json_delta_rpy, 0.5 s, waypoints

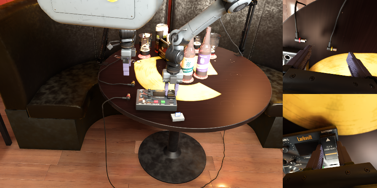R 360 -174 816, 0 0 -100, 22 -98 0, 37. L 438 80 875, 0 0 -100, 98 20 0, 94. Camera -668 -276 1510, 80 20 -57, 25 -97 1

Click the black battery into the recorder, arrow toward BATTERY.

{"right": {"position": {"x": -1.1, "y": -0.9, "z": -11.6}, "rotation": {"roll": -0.1, "pitch": 0.0, "yaw": 0.0}, "grip": 0.00}, "left": {"position": {"x": 0.0, "y": 0.2, "z": 0.0}}}
